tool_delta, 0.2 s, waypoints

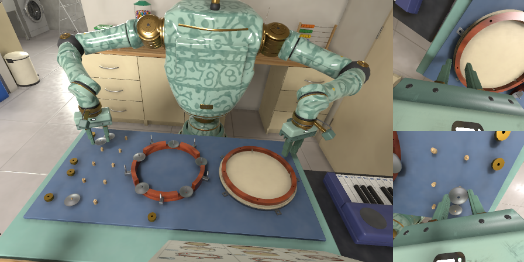R -333 536 605, 0 100 0, -94 0 -35, 41. L 351 505 544, 1 100 0, -93 0 -38, 32. Base. Camera 603, 3 62 78, 100 -5 0

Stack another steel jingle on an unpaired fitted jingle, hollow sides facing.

R508470469500500493491 L500500500 B500500500
